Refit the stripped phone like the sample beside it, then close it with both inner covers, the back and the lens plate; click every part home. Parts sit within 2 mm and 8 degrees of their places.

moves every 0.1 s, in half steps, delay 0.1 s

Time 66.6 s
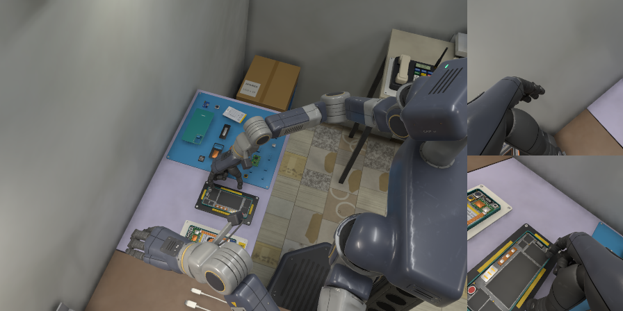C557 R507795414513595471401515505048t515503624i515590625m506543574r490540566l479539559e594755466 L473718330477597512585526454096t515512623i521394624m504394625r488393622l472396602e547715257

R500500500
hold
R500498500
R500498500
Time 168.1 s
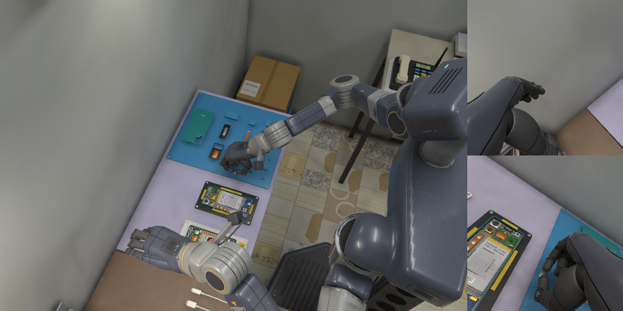C557 R511794424497599486404501529001t518534606i518556608m506544571r490541563l479540557e601748476 L473718330477597512585526454096t515512623i521394624m504394625r488393622l472396602e547715257

R441506441e429496458
R458516459e455500467
R475524477
R490522490
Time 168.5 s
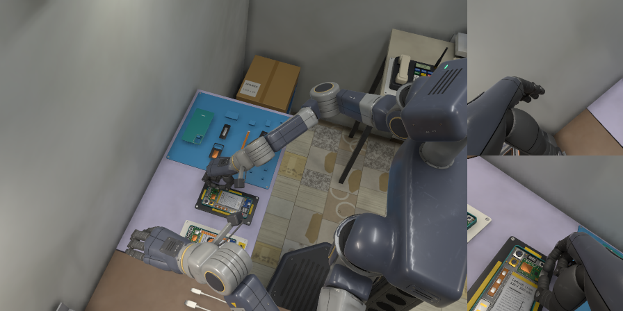C557 R499797412497599487404501529001t518534606i518556608m506544571r490541563l479540557e585747467 L473718330477597512585526454096t515512623i521394624m504394625r488393622l472396602e547715257

R500516497
R503508502
hold
hold
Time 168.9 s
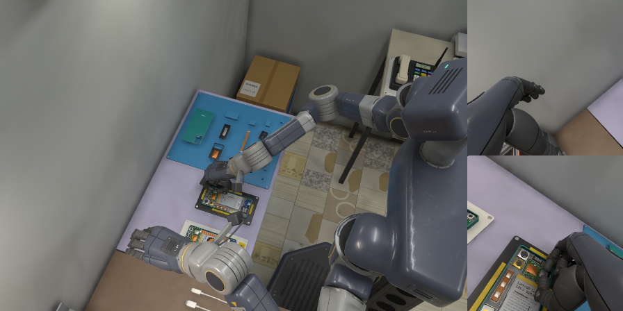C557 R498800411496599487404500529001t518534606i518556608m506544571r490541563l479540557e584749465 L473718330477597512585526454096t515512623i521394624m504394625r488393622l472396602e547715257

hold
R503504500
R503506502
R503504502
hold
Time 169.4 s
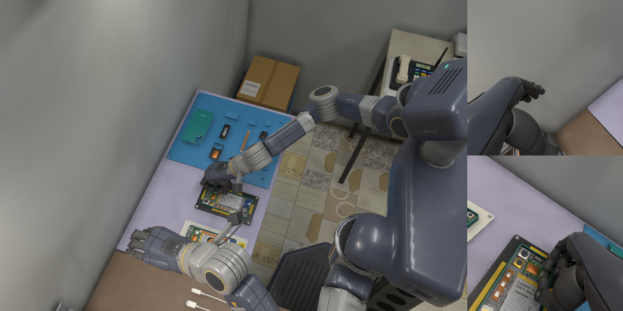C557 R498801411496599487404500528001t518534606i518556608m506544571r490541563l479540557e584749465 L473718330477597512585526454096t515512623i521394624m504394625r488393622l472396602e547715257

Rt500501500i500500499
Rt500499500i500501500
Rt500497500i500502500
Rt500496500i499504500
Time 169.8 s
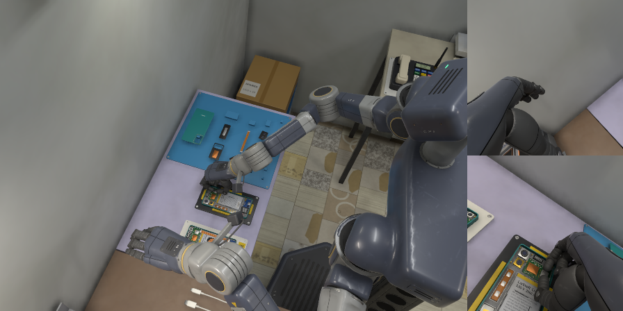C557 R498801411496599487404500528001t518534606i519556608m506544571r490541563l479540557e584749465 L473718330477597512585526454096t515512623i521394624m504394625r488393622l472396602e547715257

Rt500498500
hold
Rt500501500i500502501
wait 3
R502492501i499502501
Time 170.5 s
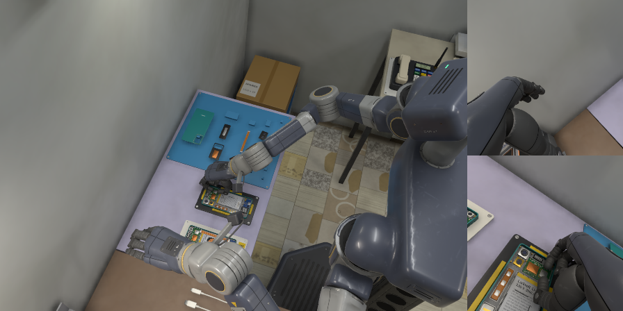C557 R498801411496599487404500529004t518532606i518560608m506544571r490541563l479540557e585749465 L473718330477597512585526454096t515512623i521394624m504394625r488393622l472396602e547715257

R503484502
R509474512497508500500i499502500m500500501r500500501l500500501
R516466522496518502500t500496500i500504499m500500502r500500502
R527464540495530504500t499489500i499512499l500500502e522500517
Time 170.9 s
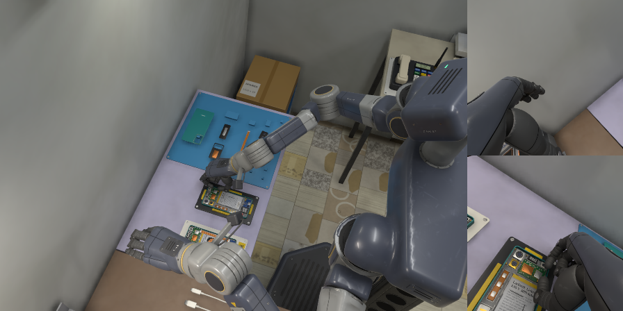C557 R499797413495599486406500533006t518532606i518562608m506543571r490541563l479540557e585749466 L473718330477597512585526454096t515512623i521394624m504394625r488393622l472396602e547715257

R537466557493542502500t499489501m500500502r500500502e533506519
R545478571492550504500i499507500m500500502e545520513
R547494577491556506500t499497500l500499501e554530508
R547500575492556507500r500500501e550530503
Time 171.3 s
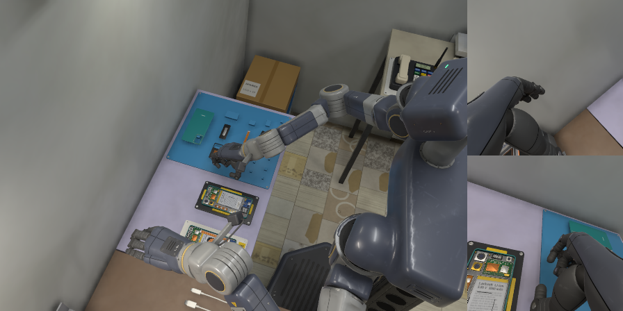C557 R507791426487598483422500562022t517521607i517573608m506543574r490541565l478540559e593751469 L473718330477597512585526454096t515512623i521394624m504394625r488393622l472396602e547715257

R541502565495550506500e542526497
R531506548496538505500e531520495
R523508532498524503500
R512506517500512500500
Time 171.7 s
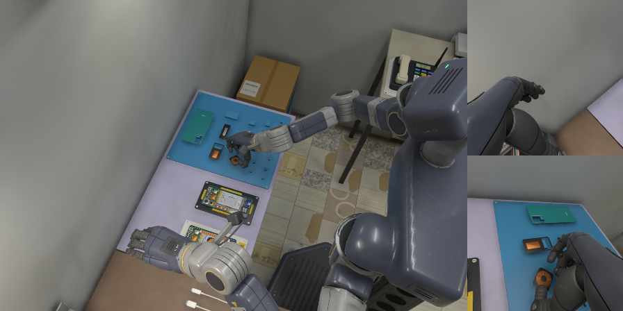C557 R514792439477596485447500585023t516520607i517573608m506543574r490540566l478539559e603757469 L473718330477597512585526454096t515512623i521394624m504394625r488393622l472396602e547715257

hold
R502500501
R502498501500500500500
R502502501
R500516500
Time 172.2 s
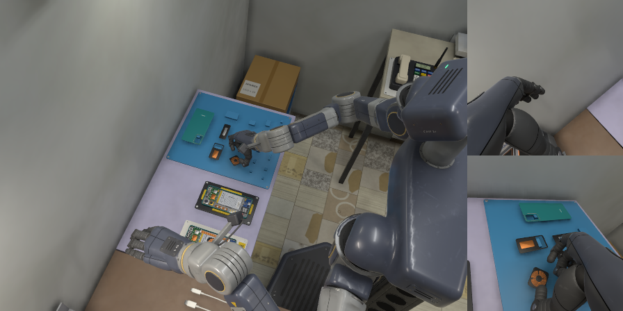C557 R515793440476596486450500586023t516520607i517573608m506543574r490540566l478539559e604758469 L473718330477597512585526454096t515512623i521394624m504394625r488393622l472396602e547715257

R499532502
R500534503
R502528501
R502518501
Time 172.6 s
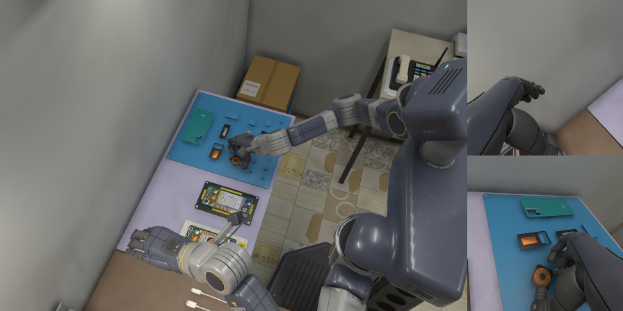C557 R515797441477596486450500586023t516520607i517573608m506543574r490540566l478539559e606760468 L473718330477597512585526454096t515512623i521394624m504394625r488393622l472396602e547715257

R503512502
hold
hold
Rt501505500i501496500
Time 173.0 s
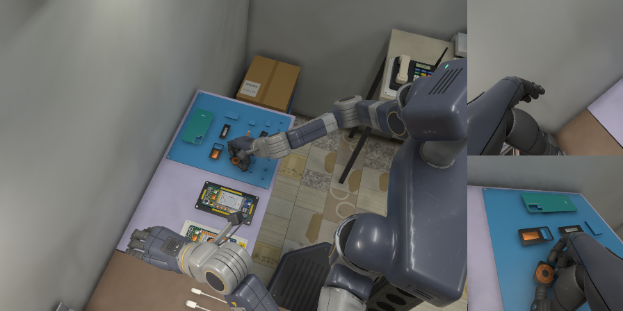C557 R515801441476596486450500586023t516520607i517573608m506543574r490540566l478539559e607761467 L473718330477597512585526454096t515512623i521394624m504394625r488393622l472396602e547715257

Ri501495500
Ri501495500
Rt500499500i500499500
Rt500499499i500499499m500500499r500500499l501500499
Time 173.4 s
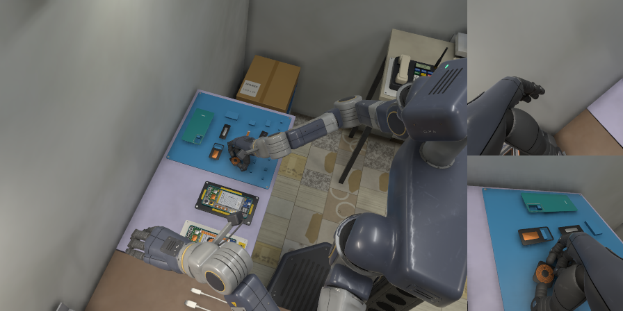C557 R515801441476596486450500586018t517523607i517570608m506543574r490540566l478539559e607761467 L473718330477597512585526454096t515512623i521394624m504394625r488393622l472396602e547715257

R502494501m500500498r500500498l501500498
R503486500t500501500i500498500m500500497r500500497e494492505
R503478500t500501500i500499500l500501498e492490507
R502478501m500500498e492492507
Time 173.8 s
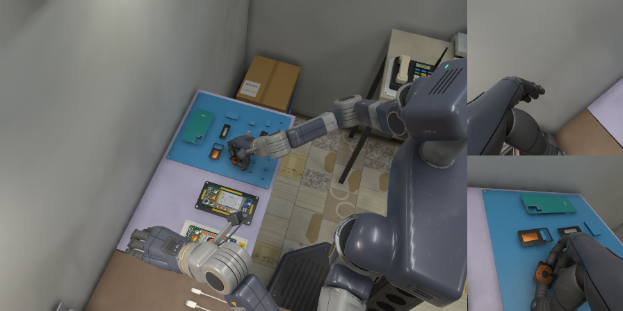C557 R515800441476596486450500586018t517523606i517569607m506543572r490540564l479539558e606760467 L473718330477597512585526454096t515512623i521394624m504394625r488393622l472396602e547715257

R502482501t500502499i500498499
R501486498
hold
Rt500501500r500500499
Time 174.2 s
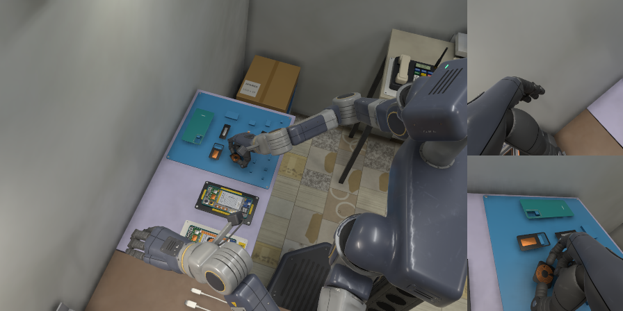C557 R515796441476596486450500586017t517524606i517569608m506544570r490540563l479540557e605759468 L473718330477597512585526454096t515512623i521394624m504394625r488393622l472396602e547715257

R503500502
hold
R502498497500498500500
R500492483500490500500
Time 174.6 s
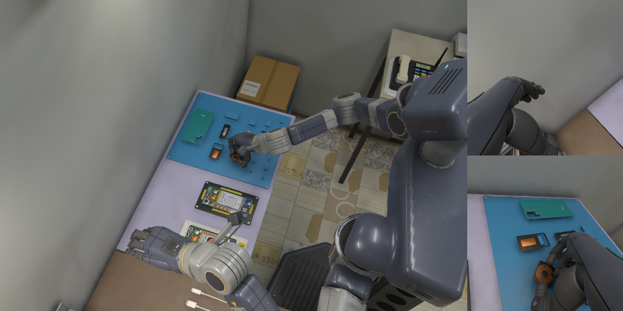C557 R515796441476596486450500586017t517524607i517569607m506544570r490540562l479540557e605759468 L473718330477597512585526454096t515512623i521394624m504394625r488393622l472396602e547715257

R497486463501480498500
R495490436501466498500e476486502
R492496414502454497500e469484502
R491498401504448498500e462484497
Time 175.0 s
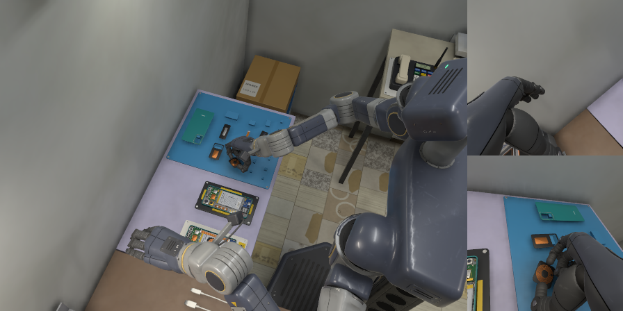C557 R514794432480597483437500577017t517524607i517569607m506544570r490540562l479540557e602758469 L473718330477597512585526454096t515512623i521394624m504394625r488393622l472396602e547715257

R491498398504446498500e458482493
R492502407502450497500e459484492
R493506422501458498500e464486488
R496516445502470501500e478494489
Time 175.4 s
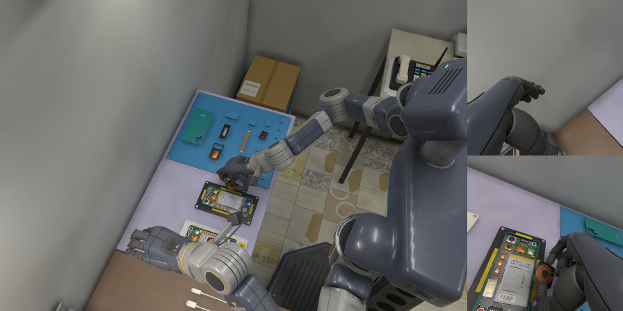C557 R512794410490598480412500547017t517524607i517569607m506544570r490540562l479540557e593754467 L473718330477597512585526454096t515512623i521394624m504394625r488393622l472396602e547715257

R499524467502482501500
R501524486500490500500
R502516497
R503508502
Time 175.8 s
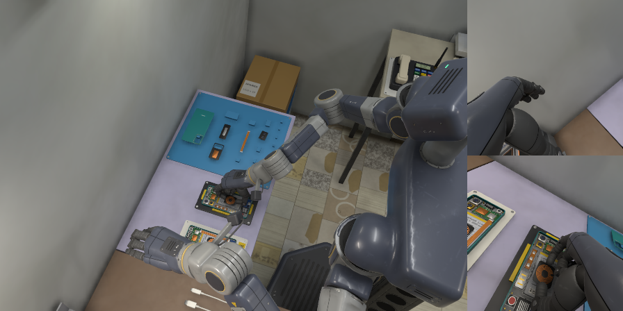C557 R511799402493598480405500531017t517524607i517569607m506544570r490540562l479540557e590753465 L473718330477597512585526454096t515512623i521394624m504394625r488393622l472396602e547715257

hold
hold
hold
R503502500
R502504501
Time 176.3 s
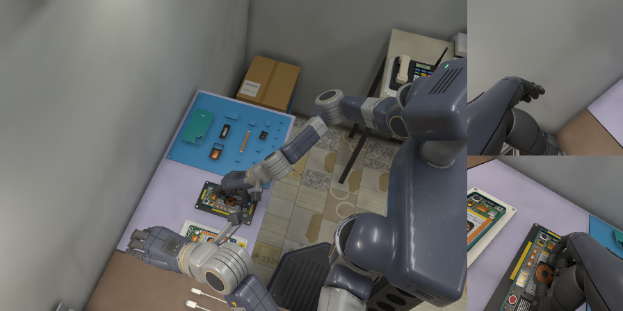C557 R511800402493598480405500531017t517524607i517569607m506544570r490540562l479540557e590754465 L473718330477597512585526454096t515512623i521394624m504394625r488393622l472396602e547715257

R502502501
Ri500498500
Ri500499500
Rt500499500i500501500
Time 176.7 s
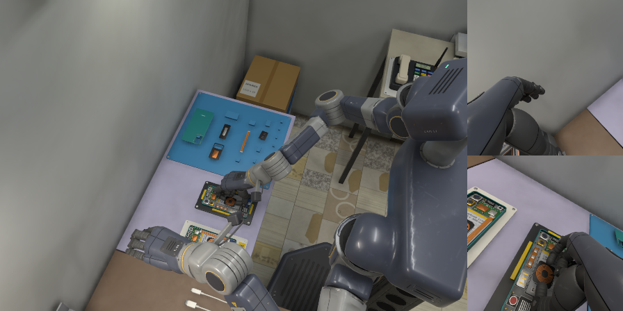C557 R511801402493598480405500531017t517524607i517569608m506544570r490540562l479540557e590754465 L473718330477597512585526454096t515512623i521394624m504394625r488393622l472396602e547715257

Rt500497500i500502500
Rt499496500i499504500
hold
Ri500502500m500500501r500500501
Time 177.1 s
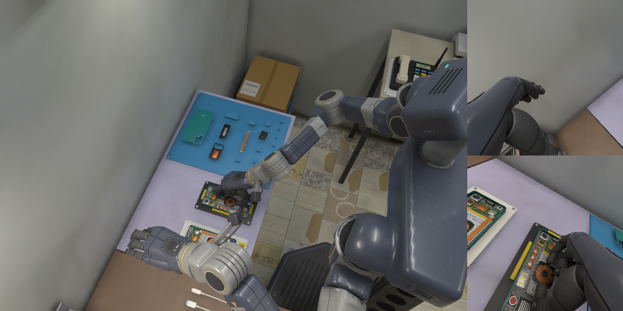C557 R511801402493598480405500531019t517522606i517570608m506544570r490540562l479540557e590754465 L473718330477597512585526454096t515512623i521394624m504394625r488393622l472396602e547715257

Rm500500502r500500502l500500501
Rl500500502
hold
Rt500501500m500500502r500500501
Rr500500502l500499501
hold
R503492500
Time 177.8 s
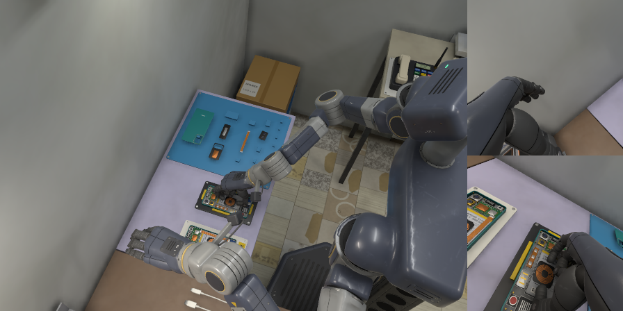C557 R511801402493598480405500531022t516520607i517573608m506543574r490540565l478539559e590754465 L473718330477597512585526454096t515512623i521394624m504394625r488393622l472396602e547715257

R503482502t501504500i501496500
R505474516t501512500i501488500
R509468534t500502499i500498499m500500499r500500499
R517464560501500498500t500500499i500498500m500500501r499500500e527478540
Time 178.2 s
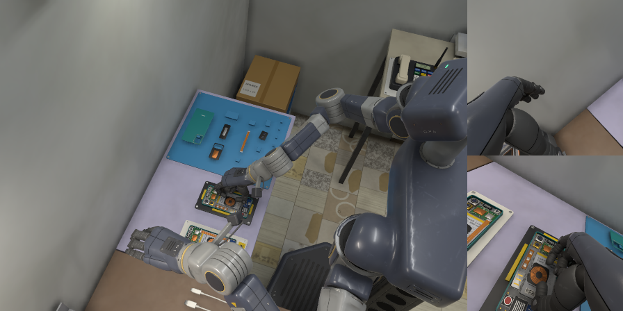C557 R511797404493598480405500531012t517527607i517566608m506543574r490540566l478539559e591753466 L473718330477597512585526454096t515512623i521394624m504394625r488393622l472396602e547715257

R522466584503500500500t500505500i500496500m500500501e545472551
R526480602503500500500t500498500i500497500m500500499r500500499e566476552
R530492614503500500500t501500500i500498500m500501500r500500501e579476548
R531498620504498498500t500503500i500497500m500501500e582474544
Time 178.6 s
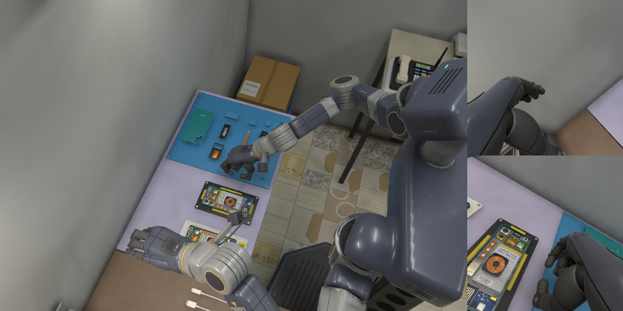C557 R516791424494598482405500532011t517527606i518564608m506543574r490540565l478539559e601749476 L473718330477597512585526454096t515512623i521394624m504394625r488393622l472396602e547715257

R531500620504498498500t500504500m500500501r500500501e580470537
R529500619t500504500e575466530
R530500617503500500500t500500499r500500499e568464526
R528498610504500498500t500500499i500498499m500500498r500500498l501500499
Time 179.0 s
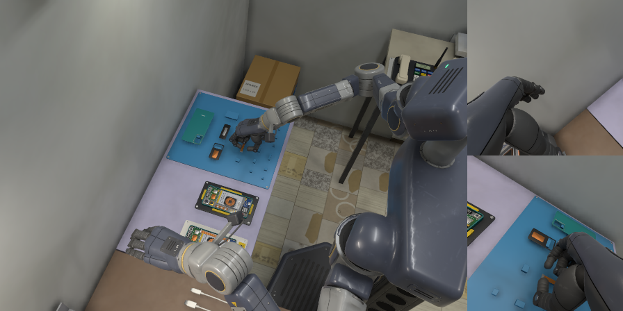C557 R522791450495599484405500531006t517531606i518561608m506544574r490540566l478539559e620742485 L473718330477597512585526454096t515512623i521394624m504394625r488393622l472396602e547715257

R523498597504500498500t500499500i500499500m499500500r500500499l501500500
R518504573t501500500i500499499m500500499r500500499l500500499
R514510548t500502501i500501500m500500501r500500501l500500501
R508506523t500501500i500499500m501500500r500501500l500500501
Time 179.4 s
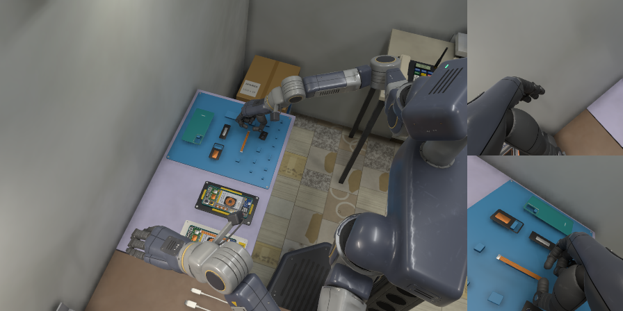C557 R527792470496599486405500531006t518530606i518560607m506543573r490540565l479539558e630736487 L473718330477597512585526454096t515512623i521394624m504394625r488393622l472396602e547715257

Ri500499500m500500499r500500499l500500499
R501500498t500501500i500501500m500500501r500500501l500500501
Ri500501500
Rr500500501
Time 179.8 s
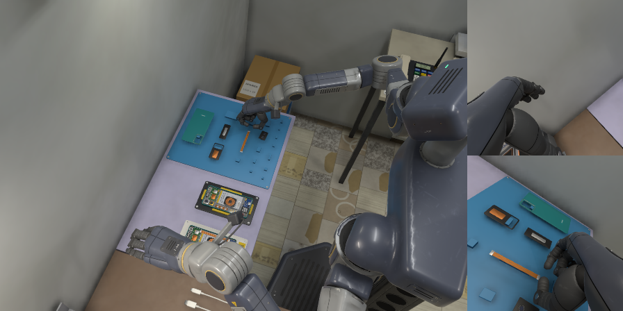C557 R527793471496599486405500531005t517532606i518561607m506543574r490540566l478539559e632736487 L473718330477597512585526454096t515512623i521394624m504394625r488393622l472396602e547715257

hold
R500508497l501500500
R495524496e490506497
R494532498
R497530500
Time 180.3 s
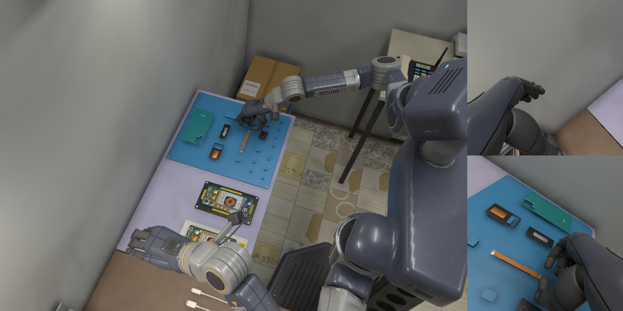C557 R527794471496599486405500531004t517533606i518561608m506543574r490540566l479539560e631737487 L473718330477597512585526454096t515512623i521394624m504394625r488393622l472396602e547715257

R502524501
R503514500
R503508500
hold
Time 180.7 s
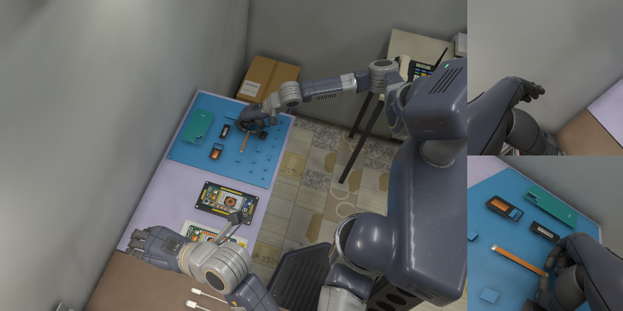C557 R526801471496599486405500531004t517533606i518561608m506543574r490540566l479539560e630740486 L473718330477597512585526454096t515512623i521394624m504394625r488393622l472396602e547715257

hold
Rt500504500i500496500
Rt500505500i500495500
hold
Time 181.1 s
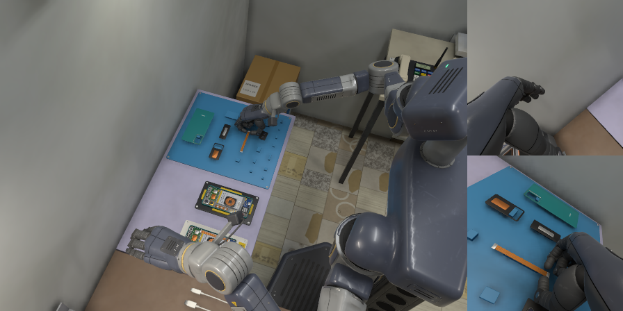C557 R526801471496599486405500531002t517534606i518559608m506543574r490540566l479539560e630740486 L473718330477597512585526454096t515512623i521394624m504394625r488393622l472396602e547715257

Ri501495500
Ri501495500
Rt500497500i500499500
Rt500500498i500499498m500500499r500500499l500500499
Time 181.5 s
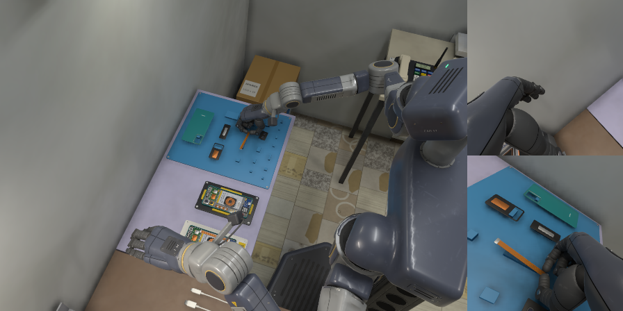C557 R526801471496599486405500531000t517536607i519555609m506543574r490540566l479539560e630740486 L473718330477597512585526454096t515512623i521394624m504394625r488393622l472396602e547715257

Rt500502498i500498498m500500497r500500497l500500497
Rt501504498i501496498
Rm500500497r500500497l501500497
Rm500500497r500500497l501501497
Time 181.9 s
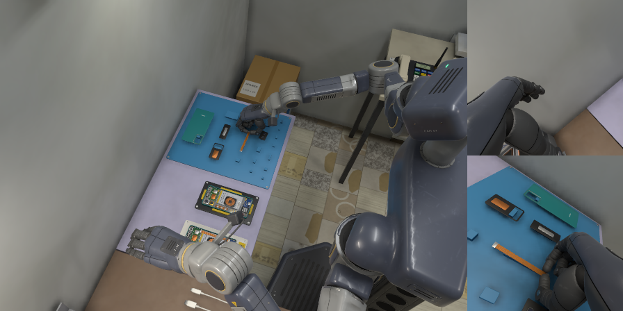C557 R526801471496599486405500531000t518536606i519554607m507543572r490540564l479539557e630740486 L473718330477597512585526454096t515512623i521394624m504394625r488393622l472396602e547715257

Rm500500497r500500497
Rm500500497r500500497l500500498
R503498500m500500497r500501497l500500498
R503492500
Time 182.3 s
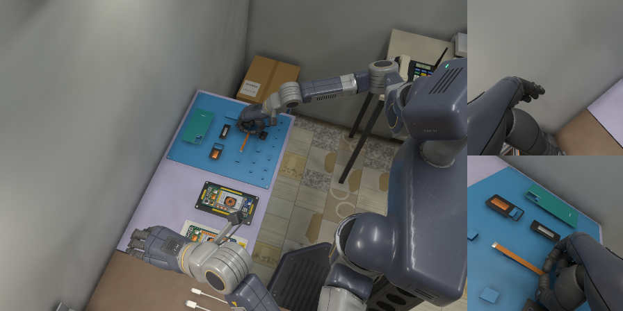C557 R526801471496599486405500531000t518536606i519554607m507544568r490540560l479540555e630740486 L473718330477597512585526454096t515512623i521394624m504394625r488393622l472396602e547715257

R503486500m500500497l500501499
R501480498
R501476498m500501498r499501499l500501499
R501480498
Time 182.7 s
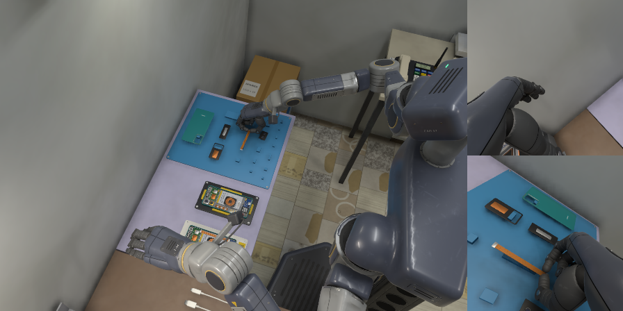C557 R526799471496599486405500531000t518536606i519554607m507544565r490541558l479540553e630739486 L473718330477597512585526454096t515512623i521394624m504394625r488393622l472396602e547715257

R502488501
R502494501
hold
hold
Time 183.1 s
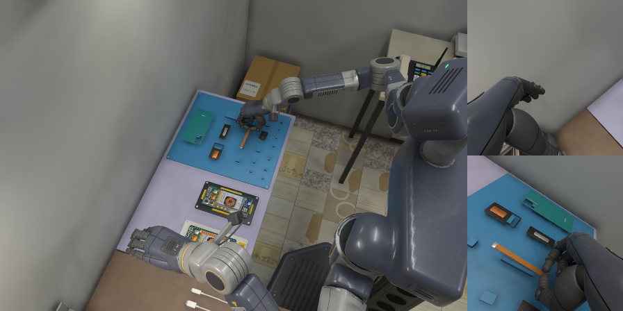C557 R526796471496599486405500531000t518536606i519554607m507545564r490542558l478541552e630738487 L473718330477597512585526454096t515512623i521394624m504394625r488393622l472396602e547715257

R494492481503486500500
R485486459503470500500e470474513
R475490437502454497500e449468515
R468496419505440496500e431472509
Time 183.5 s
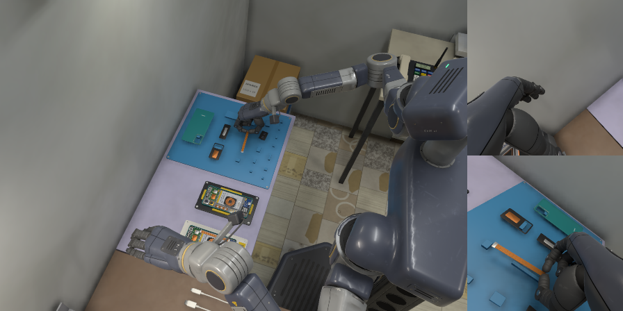C557 R524794465499599487401501516000t518536606i519554607m507545564r490542558l478541552e627735488 L473718330477597512585526454096t515512623i521394624m504394625r488393622l472396602e547715257

R463498405507428498500
R461498399506424499500
R459498395506422499500
R462500394506422499500
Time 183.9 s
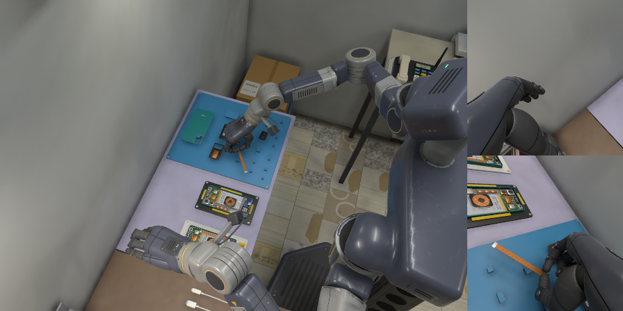C557 R515794444506600494408503462000t518536606i519554607m507545564r490542558l478541552e610731488 L473718330477597512585526454096t515512623i521394624m504394625r488393622l472396602e547715257

R462500394506422502500e393502453
R463498395506422502500e393496443
R466496408505430504500e407500438
R474500424504442505500e425502440
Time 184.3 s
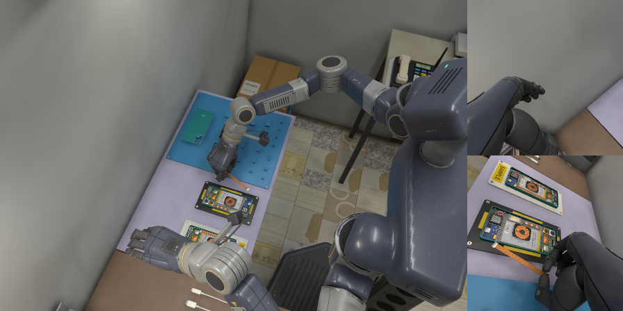C557 R507794424508600502440506421000t518536606i519554607m507545564r490542558l478541552e586731478 L473718330477597512585526454096t515512623i521394624m504394625r488393622l472396602e547715257

R484512448502460504500
R491522468502476501500
R498522486500488503500
R501516498
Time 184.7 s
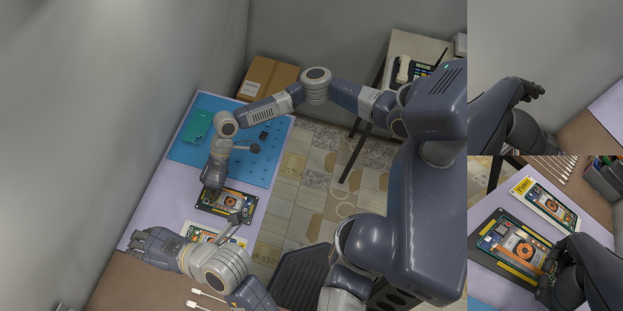C557 R502797411505600506470507405000t518536606i519554607m507545564r490542558l478541552e574732467 L473718330477597512585526454096t515512623i521394624m504394625r488393622l472396602e547715257

hold
R502500501500502500500
R503500500
hold
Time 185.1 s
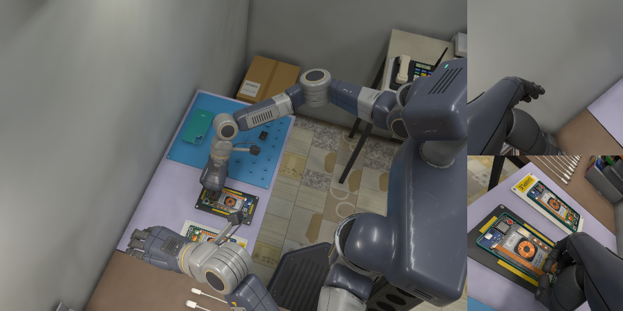C557 R502799411504600506470507405000t518536606i519554607m507545564r490542558l478541552e574733466 L473718330477597512585526454096t515512623i521394624m504394625r488393622l472396602e547715257

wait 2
R503498502
hold
R503498502
hold
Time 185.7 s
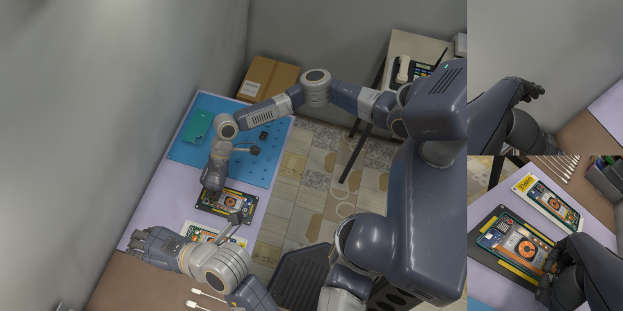C557 R502799411504600506469507405000t518536606i519554607m507545564r490542558l478541552e574733466 L473718330477597512585526454096t515512623i521394624m504394625r488393622l472396602e547715257

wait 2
R503504500
R503508500500498500500
R503506500
Rt500503499i500498499
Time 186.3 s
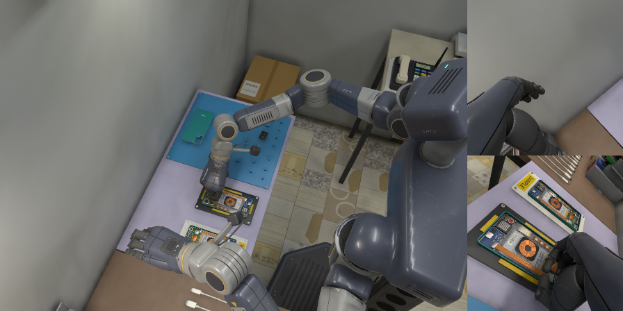C557 R502800411504600506470507405000t518536606i519554607m507545564r490542558l478541552e574734466 L473718330477597512585526454096t515512623i521394624m504394625r488393622l472396602e547715257

Rt500501500i500499500
Rt500499500i500501500
Rt500497500i500502500
Rt500496500i500504500
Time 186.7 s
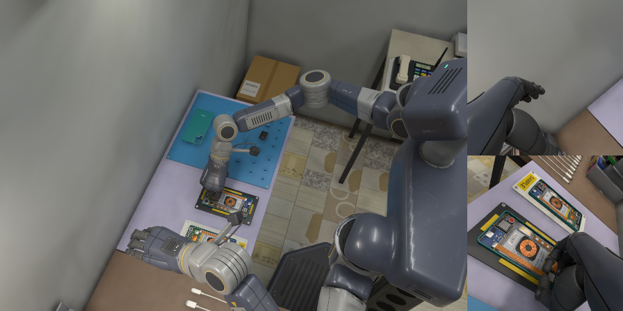C557 R502800411504600506470507405000t518536606i519554608m507545564r490542558l478541552e574734465 L473718330477597512585526454096t515512623i521394624m504394625r488393622l472396602e547715257

Rt500498500i499505500m500499503r500500502l500500502
Rt500501500i499504500m500500506r500500504l500499504
Rt500501500m500500506r500499503l500499503
Rm500500506r500500502
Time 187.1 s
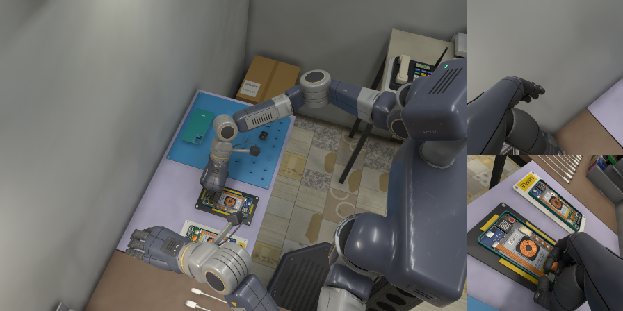C557 R502800411504600506470507405003t518533606i518559608m507544567r490542560l478541554e574734466 L473718330477597512585526454096t515512623i521394624m504394625r488393622l472396602e547715257

Rm500500502r500500502l500500502
Rm500500502r500500502
Rm500500502r500500502
Rr500500502l501500502
R503490502r500500502
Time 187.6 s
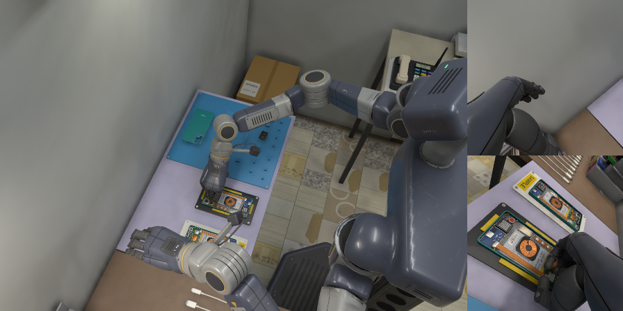C557 R502800411504600506470507405003t517534606i518560608m507544573r490541563l478540557e574734466 L473718330477597512585526454096t515512623i521394624m504394625r488393622l472396602e547715257

R504482501500502500500
R507474500501510498500r500499501l500499501
R511468498500522497500t500496500i499505500r500499501
R518466496499540494500t499488501i498513500e517476530
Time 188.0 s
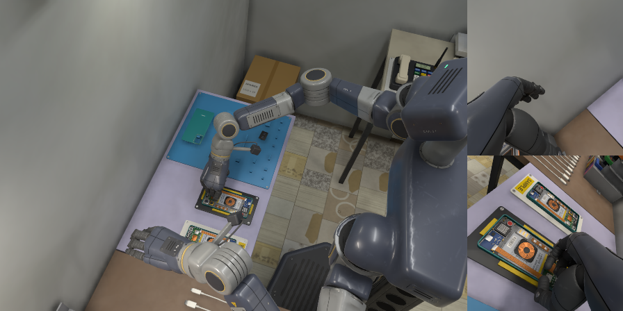C557 R503797411505600506467507406003t517534606i518560608m507544574r490541565l478540559e574733467 L473718330477597512585526454096t515512623i521394624m504394625r488393622l472396602e547715257

R526468495497554490500t498483503i497520504l501500500e521468536
R531480495496566489500t497482511i497523515
R533494492496574489500t499482516i499515516
R536500492493576490500t502487513e529502521
